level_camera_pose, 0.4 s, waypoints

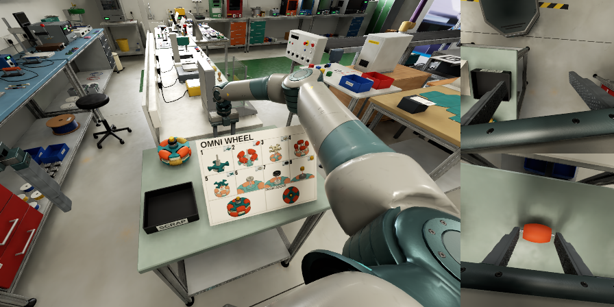R -28 570 708, 0 100 0, 95 0 31, 72. L -375 302 151, 0 100 0, -86 0 -51, 128. Base. Head -31 42. Camera 608, 0 68 74, 100 0 0
R493643427500600500595500531072 L406575288500600500414500449128 B500500500 E500500

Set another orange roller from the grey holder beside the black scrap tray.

R509634421
